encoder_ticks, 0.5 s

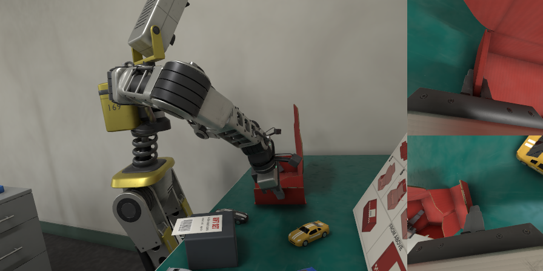R joints 82 50 -119 111 59 -32 86, 423 -136 59, 29 40 -87, -10 -89 -44, 0. L joints 14 40 -37 108 22 -68 37, 462 219 24, 52 -5 -85, -10 -100 0, 10. Torso joints 450. Base. Camera 364 -881 379, -19 97 -16, 98 17 -13
2986,2617,699,3314,2715,1679,3026,0,2211,2499,1630,3272,2301,1278,2465,10,450,0,0,2048

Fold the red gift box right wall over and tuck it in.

2950,2546,703,3211,2703,1738,3041,0,2186,2504,1629,3261,2283,1327,2466,9,450,0,0,2048
